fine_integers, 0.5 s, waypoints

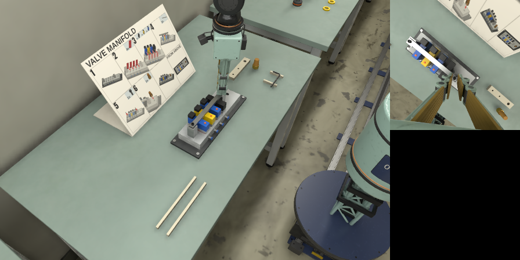R 261 -641 997, 0 0 -100, -85 -53 0, 17. Camera 969 -280 1733, -52 -35 -78, -56 83 0
26120,-64068,99706,27484,-15163,19,1667

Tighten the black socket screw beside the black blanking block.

26203,-64019,99726,30119,-8799,27,1669
